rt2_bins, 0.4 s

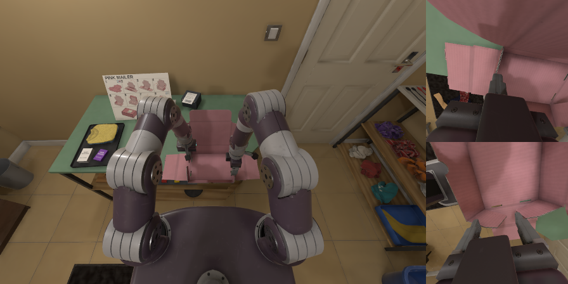R 418 -108 839, 0 0 -100, 100 0 0, 78. L 496 133 832, 6 0 -100, 0 -100 0, 0. Base. Head 0 54. Camera 35 -1 1612, 57 0 -82, 0 -100 0

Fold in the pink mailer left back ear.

0 156 128 119 128 128 128 44 128 128 129 128 128 128 255 128 128 128 128 128
